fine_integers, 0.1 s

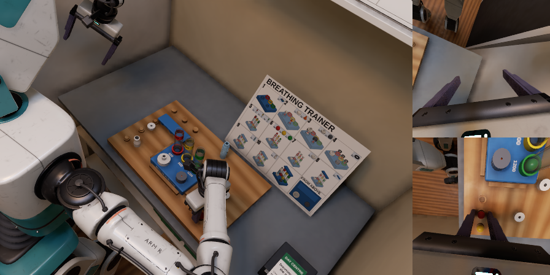R 303 -413 46, 0 1 -100, 96 -29 0, 36. L 455 194 271, -12 44 -89, -30 84 45, 128. Base. Camera -121 -554 993, 57 25 -78, 55 -82 14
30263,-41306,4621,-25201,-18662,-46,3650,45459,19398,27140,5002,-29693,-7203,12800,0,0,0

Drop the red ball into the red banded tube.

30279,-41315,4642,-25204,-18659,-56,1750,45459,19400,27139,5003,-29692,-7203,12800,1,0,0
